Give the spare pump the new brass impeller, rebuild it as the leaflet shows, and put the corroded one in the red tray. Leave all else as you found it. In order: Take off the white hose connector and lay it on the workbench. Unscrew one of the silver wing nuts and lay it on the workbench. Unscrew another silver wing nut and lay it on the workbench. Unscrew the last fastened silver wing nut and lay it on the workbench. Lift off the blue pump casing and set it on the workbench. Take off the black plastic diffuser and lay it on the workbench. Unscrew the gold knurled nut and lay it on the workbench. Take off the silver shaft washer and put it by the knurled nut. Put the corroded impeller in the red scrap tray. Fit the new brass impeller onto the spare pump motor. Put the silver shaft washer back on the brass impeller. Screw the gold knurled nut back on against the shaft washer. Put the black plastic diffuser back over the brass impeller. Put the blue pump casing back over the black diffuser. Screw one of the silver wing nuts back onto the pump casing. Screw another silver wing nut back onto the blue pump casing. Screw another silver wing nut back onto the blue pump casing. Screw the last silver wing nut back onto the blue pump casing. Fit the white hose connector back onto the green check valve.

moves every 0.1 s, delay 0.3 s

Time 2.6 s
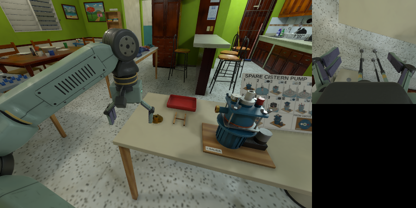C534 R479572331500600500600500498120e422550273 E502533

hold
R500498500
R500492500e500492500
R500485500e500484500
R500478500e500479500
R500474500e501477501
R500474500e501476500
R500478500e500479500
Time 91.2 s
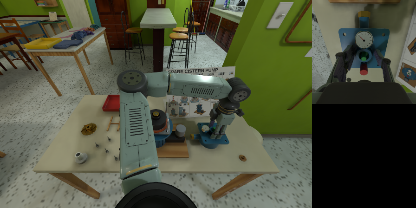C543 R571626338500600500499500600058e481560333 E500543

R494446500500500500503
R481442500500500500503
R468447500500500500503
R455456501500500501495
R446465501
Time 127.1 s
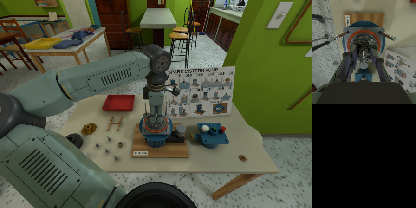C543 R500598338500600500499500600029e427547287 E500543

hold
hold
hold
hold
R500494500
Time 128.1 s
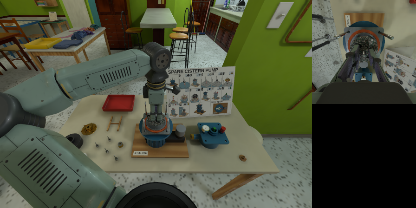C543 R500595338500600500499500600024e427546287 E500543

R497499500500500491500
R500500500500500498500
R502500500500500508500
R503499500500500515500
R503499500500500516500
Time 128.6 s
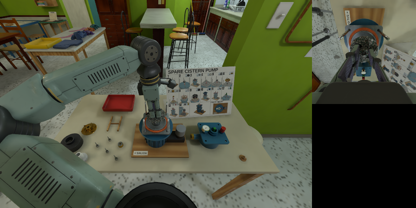C543 R500592338512599500499500600024e424551283 E500543

R502499500500500512500
R500499500500500501500
R498498500500500491500
R498491499500500491500
R499484499
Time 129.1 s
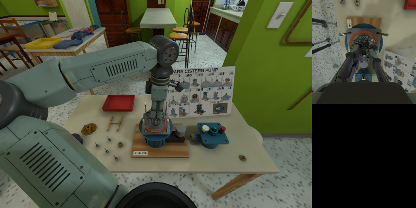C543 R501592338490600500499500600024e431541289 E500543

R501487500
hold
hold
hold
R500490500
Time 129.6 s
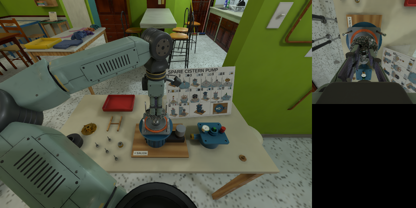C543 R500588338500600500499500600024e428543286 E500543

R499481501
R494480506
R487483514
R476491527
R466498539
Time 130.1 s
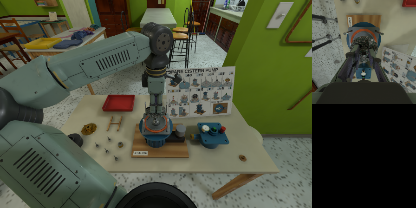C543 R500583339500600500499500600024e429541286 E500543

R459503545500500500500
R457505547
R458507547
R459509547
R458513546
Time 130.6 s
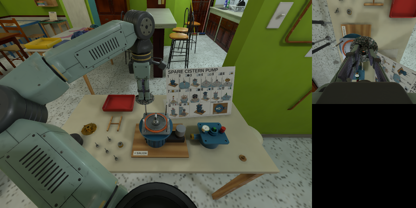C543 R483580357501600499499501600024e429546290 E500543

R459516545
R461520544
R462525543
R464532540
R467538538
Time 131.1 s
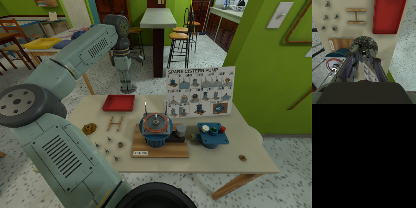C543 R461587381501600499499501600024e434552301 E500543

R471545533
R477550527
R483555519
R489556513
R494545508
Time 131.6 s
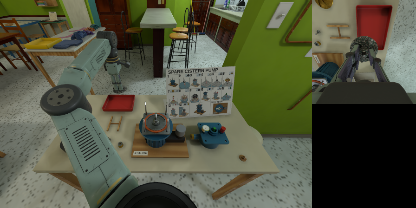C543 R443607401501600499499501600024e442563313 E500543

R499530504
R500514501
hold
hold
hold
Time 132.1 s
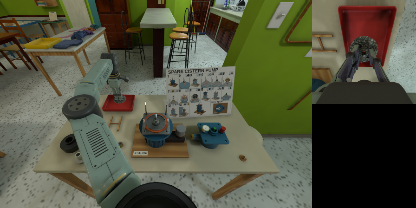C543 R438630406500600500499500600024e443574316 E500543

R501505500
R501512500
R500518500
R500521500
R500518500
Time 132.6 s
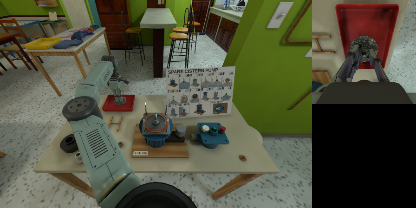C543 R438633406500600500499500600024e442575316 E500543

R500512500
hold
R500502499
hold
hold
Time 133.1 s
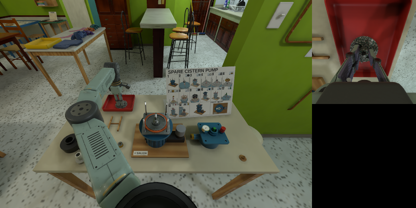C543 R438640406500600500499500600024e442579316 E500543

R500500500
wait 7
R500500500500500500515
R500501500500500500513
hold
R499502500
hold
hold
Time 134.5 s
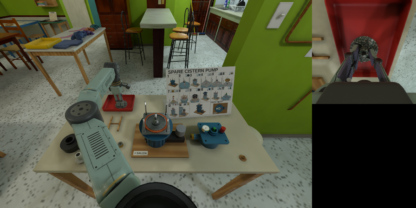C543 R438640406500600500499500600036e442579316 E500543

R500493500
R498485498
R492482488
R483486476
R473492464
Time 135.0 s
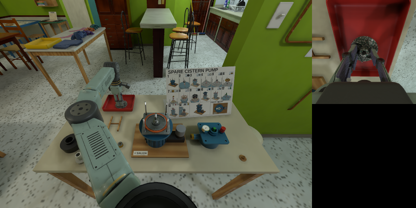C543 R438637405500600500499500600037e442577315 E500543

R468497455
R466500451
R466500451
R466501451
R465502450
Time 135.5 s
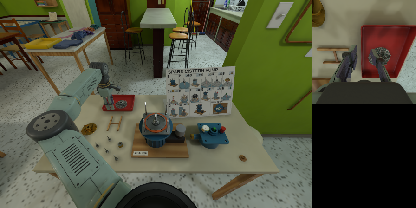C543 R424633385499600501499499600037e425574295 E500543

R466502452
R468503455
R477505467
R486505479
R493503491
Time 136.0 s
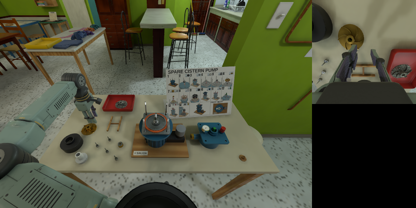C543 R406634359499600501499499600037e414574269 E500543

hold
hold
R500500500
R500501499
R500506499
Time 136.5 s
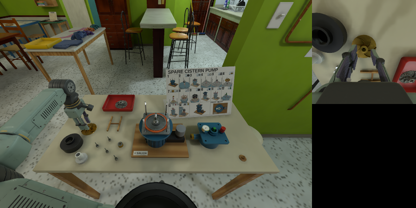C543 R402635354500600500499500600037e413575264 E500543

R500511500
R500513500
R500511500
R500507500
hold
hold
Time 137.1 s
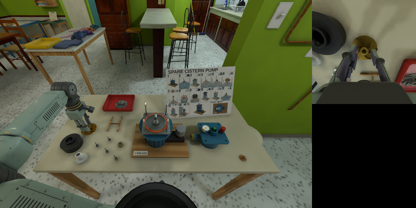C543 R402640354500600500499500600037e412577264 E500543

R500500500500500500477
hold
hold
hold
hold
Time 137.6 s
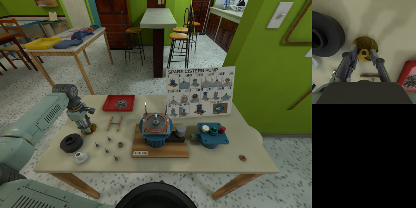C543 R402641354500600500499500600031e412578264 E500543

hold
hold
hold
hold
hold
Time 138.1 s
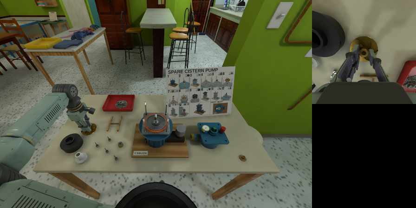C543 R402641354500600500499500600024e412578264 E500543

R500489500
R501476500
R504458499
R508446498
R515440498
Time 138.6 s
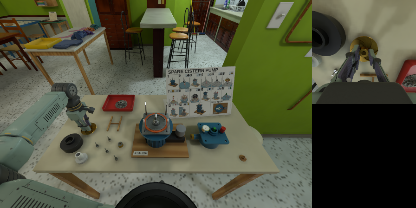C543 R403636354500600500499500600024e413575264 E500543

R523442497e504475500
R532445495e504477499
R538452493e505476498
R545456492e506475499
R550463492e506479500
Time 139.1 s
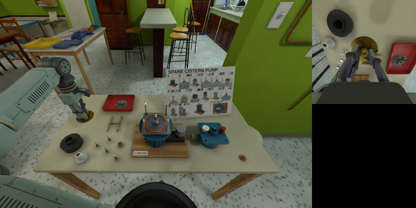C543 R413607352500600500499500600024e414561263 E500543

R555468492e507480502
R557473491e507481504
R560478490e508482506
R561482490
R563486490
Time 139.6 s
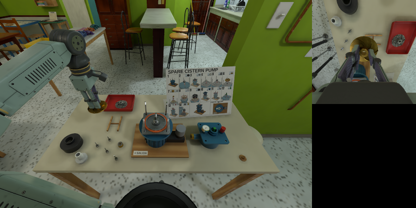C543 R440587348499600500499500600024e418549263 E500543

R563489489
R564492489
R564494489
R563496490e513496531
R559499490e514499533
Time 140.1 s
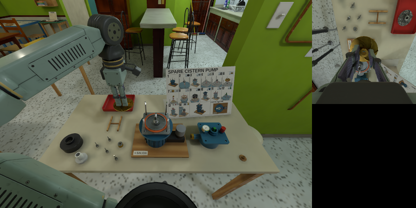C543 R473580342499600500499500600024e423540270 E500543

R545506493e512499525
R530511495e506506520
R515517498e498519517
R504519499e495519510
R500513500
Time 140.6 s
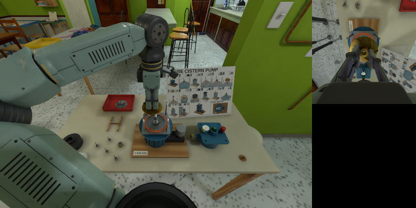C543 R499582338499600500499500600024e429539284 E500543

hold
hold
hold
R500500500
R500502501
R500504501
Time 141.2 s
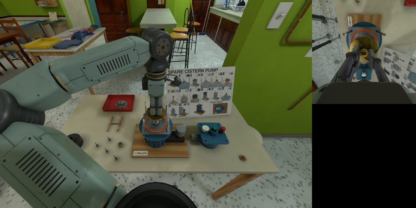C543 R500588338500600500499500600024e428544287 E500543

R500505500
R500505500
R500504500
R500504500
R500505500
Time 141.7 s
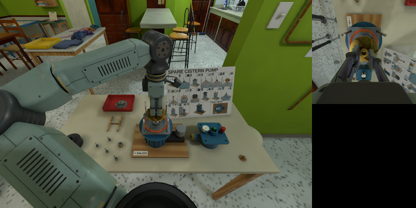C543 R500590338500600500499500600024e428545287 E500543

R500505500
R500505499
R500505499
R500504500
R500504500
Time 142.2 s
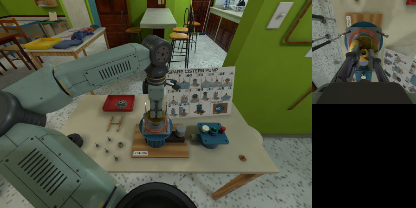C543 R500593338500600500499500600024e427546287 E500543

R500505500
R500505500
R500504500
R500504500
R500505500
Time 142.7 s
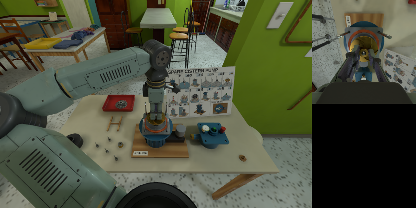C543 R500596338500600500499500600024e427548287 E500543

R500505500
R500504500
R500504500
R500505500
R500500500
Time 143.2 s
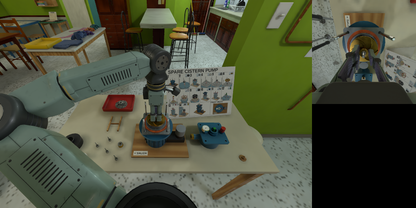C543 R500598338500600500499500600024e427549288 E500543

hold
hold
hold
hold
hold
R500500500500500500515
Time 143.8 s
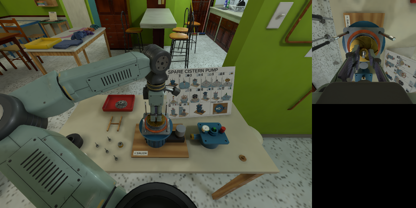C543 R500598338500600500499500600024e427549288 E500543

R500500500500500500513
hold
hold
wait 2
R500489500
R500476500
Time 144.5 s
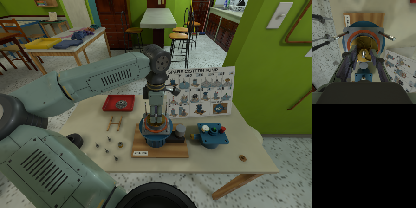C543 R500598338500600500499500600037e427549288 E500543

R499462500
R494457499500500500503
R476468495
R456485492500500500497
R442500490
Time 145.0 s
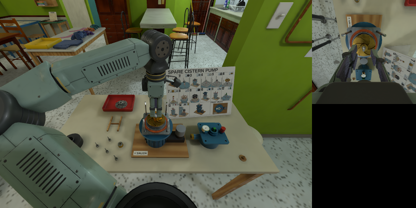C543 R499584338500600500499500600038e428543286 E500543

R437509489499500500493e478510449
R438520488e482509447
R444529489500500501500e488506450
R453543491e489515459
R466553493e490524473
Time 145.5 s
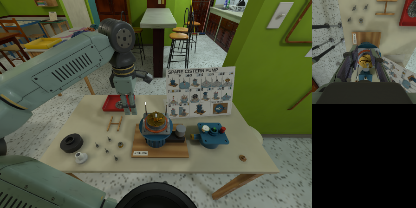C543 R470584333501600500499500600033e418549264 E500543

R480562496
R492564499500500501503
R498566500
R500563500
R501548500501500500495
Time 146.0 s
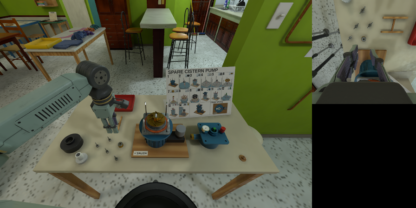C543 R454614329500600500499500600034e413562250 E500543

R501532499
R501515499
R501504500
hold
hold
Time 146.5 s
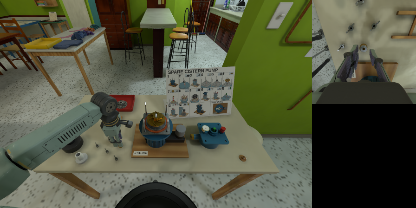C543 R454636329500600500499500600031e411573250 E500543

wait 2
R498505500
R498510499
R498511499
R500509500
R500506500
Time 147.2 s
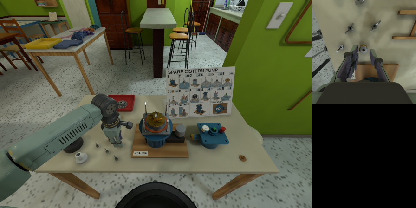C543 R454638329500600500499500600031e411574249 E500543

hold
hold
hold
hold
hold
hold
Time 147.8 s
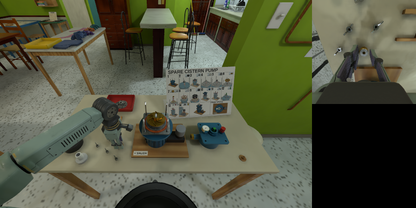C543 R454641329500600500499500600031e411576249 E500543

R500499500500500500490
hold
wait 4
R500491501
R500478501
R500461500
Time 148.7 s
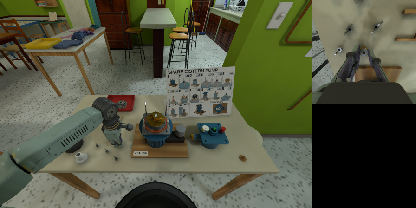C543 R454641329500600500499500600023e411575249 E500543

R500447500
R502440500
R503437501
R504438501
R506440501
